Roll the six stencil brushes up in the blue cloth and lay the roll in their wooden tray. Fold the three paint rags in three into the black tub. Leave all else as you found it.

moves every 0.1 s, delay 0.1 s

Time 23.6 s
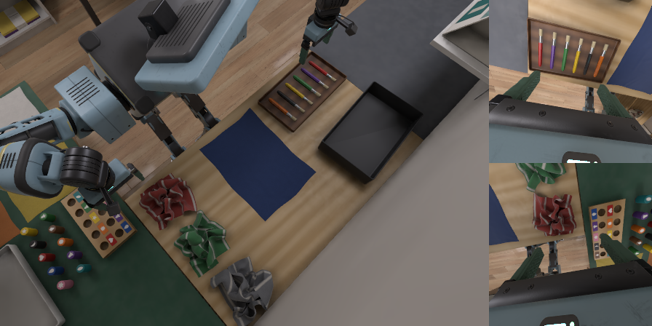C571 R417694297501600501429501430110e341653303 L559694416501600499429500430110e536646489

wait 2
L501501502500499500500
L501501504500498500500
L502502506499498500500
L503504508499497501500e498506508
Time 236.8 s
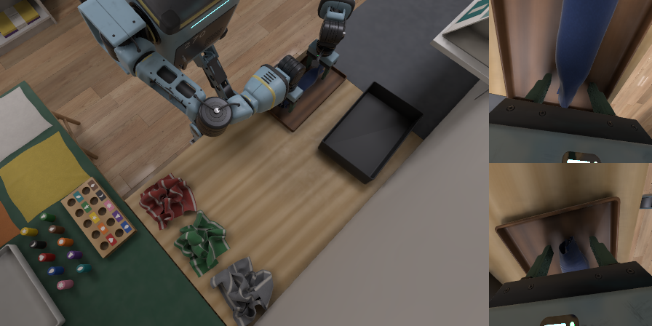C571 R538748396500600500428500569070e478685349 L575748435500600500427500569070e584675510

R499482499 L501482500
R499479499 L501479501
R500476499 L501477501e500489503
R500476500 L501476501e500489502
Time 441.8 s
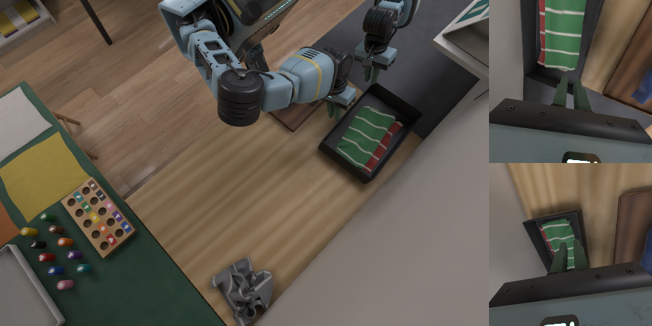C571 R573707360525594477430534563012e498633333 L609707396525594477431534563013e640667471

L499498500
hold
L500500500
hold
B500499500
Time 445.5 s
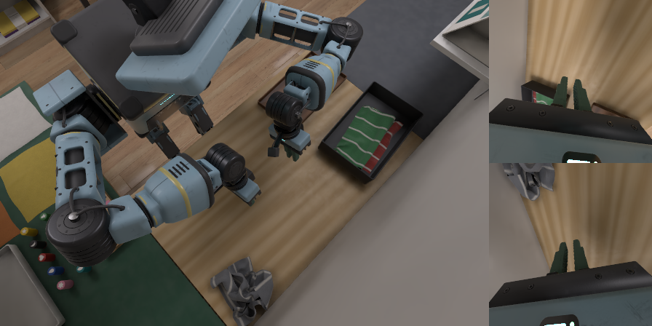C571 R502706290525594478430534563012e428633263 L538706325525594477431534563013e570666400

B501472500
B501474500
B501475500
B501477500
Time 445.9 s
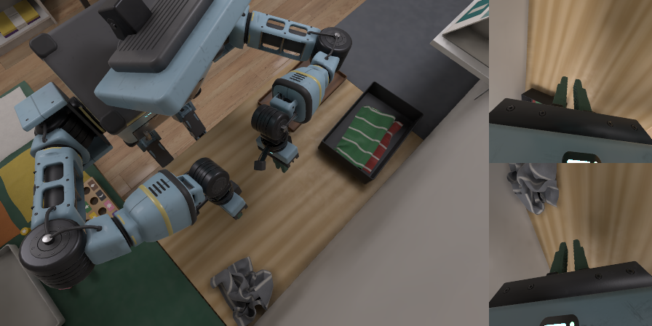C571 R493706281525594478430534563012e420633254 L529706316525594477431534563013e561666391

B501480500
B500483500
B500486500
B500488500
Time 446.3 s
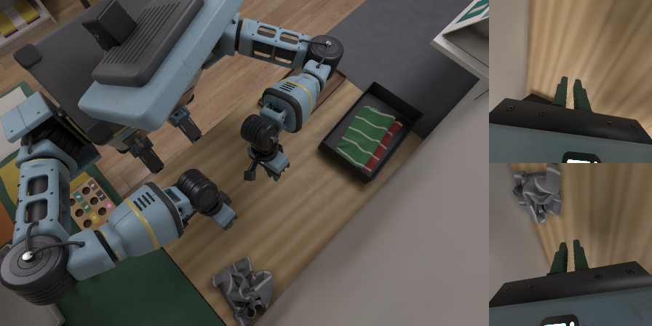C571 R487706275525594478430534563012e413633247 L523706310525594477431534563013e555666385

B501490500
B501493500
B500496500
hold
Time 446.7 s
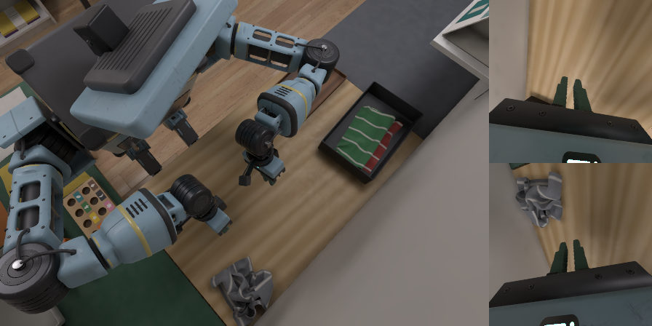C571 R484706272525594478430534563012e410633244 L521706307525594477431534563013e552666382

hold
hold
hold
hold
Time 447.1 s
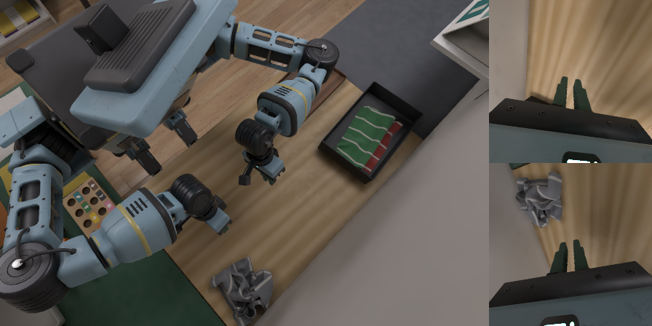C571 R484706272525594478430534563012e410633244 L521706307525594477431534563013e552666382

hold
hold
R494500493500501501513 L497502492501502501513
R487501485501502501500 L493505483501504502500
R481503477502503501500 L490508474502505502500
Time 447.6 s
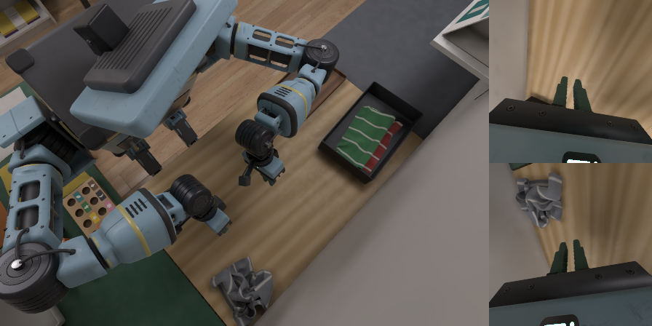C571 R483706271524594477430533564012e409633243 L520706306524594477431533564018e551666380

R477504472502504502500 L488510468502506503500
R476505470502504503500 L487512466502507504500
R477506470502504503500e471505492 L487513467502507503500
R478506471502504502500e472504494 L488514468502507503500
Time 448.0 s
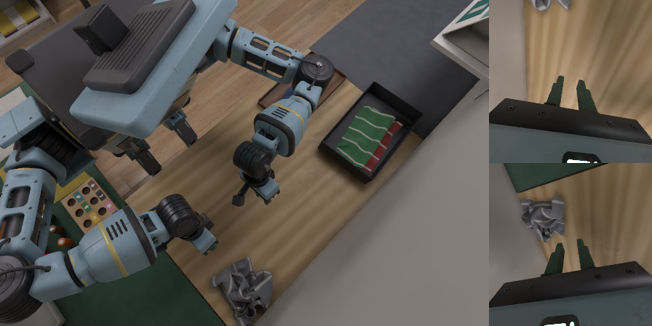C571 R474708260521596479433530568025e397636239 L515711293518596479436528571026e547669369

R479506471501505502500e475505495 L488515468502508504500
R480508471502505503500e477509495 L488516467502508504500
R480509472503504503500e478509496 L489516468502507503500
R480510472503504503500e479508497 L489517468503507504500
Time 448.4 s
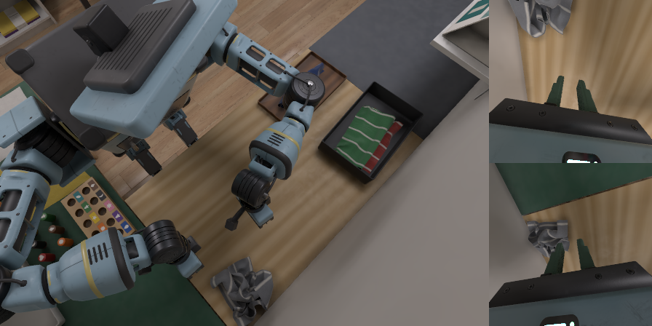C571 R466710249517597481437526573025e385638236 L511716280511597480442522579026e540672357

R482510472504504503500 L489516468503507504500
R482513473504503504500 L490518469503507504500
R484513474504503504500 L490518469503506504500
R485515475505504504500 L490522471503506504500
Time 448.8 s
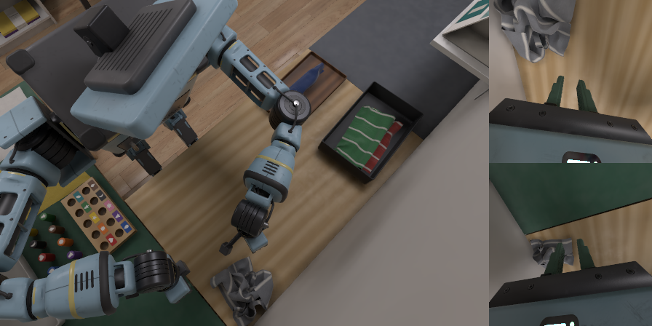C571 R456715235511598486440518578025e377643235 L506725264502599485451514586026e530675345

R487515477505504504500 L491525474503507504500
R491517481505503504500 L493529479503507503500
R496517486504502504500 L495532485503505503500
R499514492503501503500 L497527492502503502500
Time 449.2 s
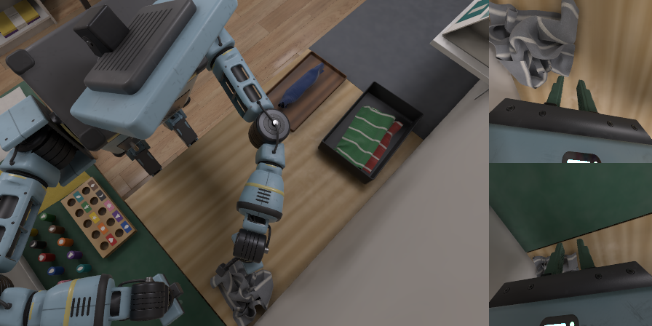C571 R451722225505600494444508582025e375647234 L502736253495599491460506591026e515679334

R500509496 L499519497501502500500
R500504499501500500500 L500509499
L500503500
hold
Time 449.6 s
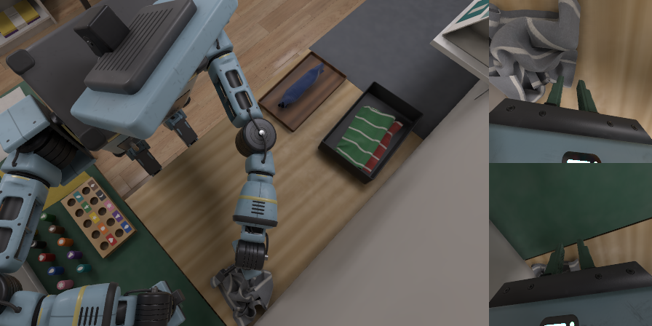C571 R451726223502600497444504583025e377650234 L501744251493600494463503593026e508682331

hold
hold
hold
L501502499
L503506498
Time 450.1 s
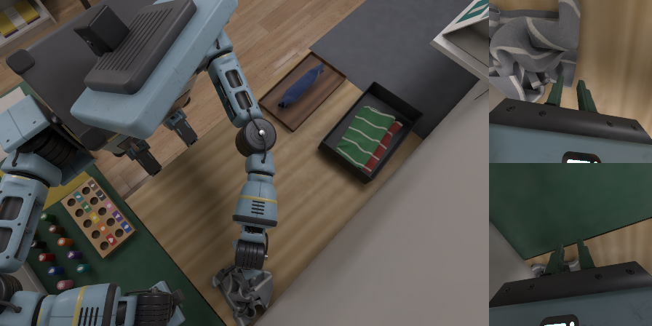C571 R451726223502600497444504583025e377650234 L501744251494600494463504593026e508682331

L503510498
L502512499
L501510499
L500507499
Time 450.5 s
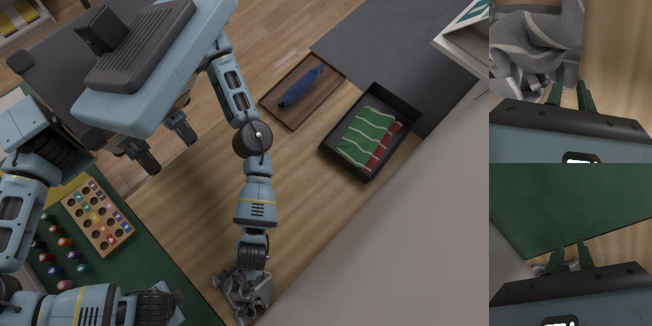C571 R451726223502600497444504583025e377650234 L502748250494600494463504593026e505684330

hold
hold
hold
L500502501500500501497
hold
